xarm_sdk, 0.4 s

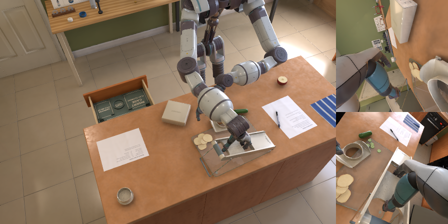R 858 -398 322, -2 -36 -93, 6 93 -36, 101, tips 22 -2 154, 29 119 154, 6 120 155. L 614 -416 312, 84 -38 -38, 41 91 0, 58, tips 21 -5 153, 21 -111 154, 8 -54 93. Base. Camera 1433 -999 1681, -56 23 -79, 43 90 -5
right.set_servo_cartesian([857.8, -397.5, 321.5, -158.9, 0.2, 176.4])
right.set_gripper_position(721)
right.move_thumb(21.7, -1.9, 153.5)
right.move_index(29.5, 119.2, 154.3)
right.move_middle(5.7, 119.6, 154.6)
left.set_servo_cartesian([614.0, -415.8, 312.1, -180.0, 67.7, 155.7])
left.set_gripper_position(413)
left.move_thumb(21.5, -4.5, 153.2)
left.move_index(21.1, -111.5, 154.2)
left.move_middle(8.5, -54.1, 93.0)
base.move(0.0, 0.0, 0.0)

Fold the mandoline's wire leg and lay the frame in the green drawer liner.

right.set_servo_cartesian([842.2, -345.4, 380.8, -166.7, -0.3, 178.0])
right.set_gripper_position(613)
right.move_thumb(21.7, 30.1, 154.6)
right.move_index(29.4, 95.2, 156.3)
right.move_middle(5.8, 108.0, 154.4)
left.set_servo_cartesian([633.2, -425.0, 317.4, -179.9, 67.7, 155.7])
left.set_gripper_position(414)
left.move_thumb(21.5, -4.6, 153.2)
left.move_index(21.0, -111.8, 154.2)
left.move_middle(8.5, -54.1, 92.9)
